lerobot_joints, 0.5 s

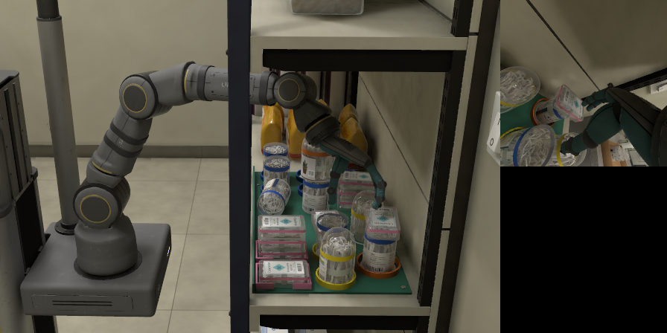R joints 2 19 -23 70 -11 48 6, 561 -232 126, 2 -30 -95, 88 -44 16, 69, tips 13 -2 105, 18 80 105, 3 80 105. Torso joints 399. Base. Camera 399 -1247 631, -2 92 -40, 100 2 0
{"j1.pos": 2.3, "j2.pos": 19.1, "j3.pos": -23.2, "j4.pos": 69.8, "j5.pos": -11.4, "j6.pos": 47.6, "j7.pos": 5.8, "grip.pos": 85, "thumb_x.pos": 12.7, "thumb_y.pos": -1.6, "thumb_z.pos": 104.6, "index_x.pos": 17.7, "index_y.pos": 79.7, "index_z.pos": 105.4, "middle_x.pos": 3.1, "middle_y.pos": 80.0, "middle_z.pos": 105.3, "t1.pos": 399.1, "forward.pos": 0.0, "left.pos": 0.0, "turn_left.pos": 0.0}

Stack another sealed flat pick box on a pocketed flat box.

{"j1.pos": 9.1, "j2.pos": 30.7, "j3.pos": -16.9, "j4.pos": 52.0, "j5.pos": -6.9, "j6.pos": 53.7, "j7.pos": -17.3, "grip.pos": 86, "thumb_x.pos": 12.9, "thumb_y.pos": -2.0, "thumb_z.pos": 104.5, "index_x.pos": 17.6, "index_y.pos": 80.2, "index_z.pos": 105.3, "middle_x.pos": 3.1, "middle_y.pos": 79.3, "middle_z.pos": 105.3, "t1.pos": 399.2, "forward.pos": 0.0, "left.pos": -0.1, "turn_left.pos": 0.0}
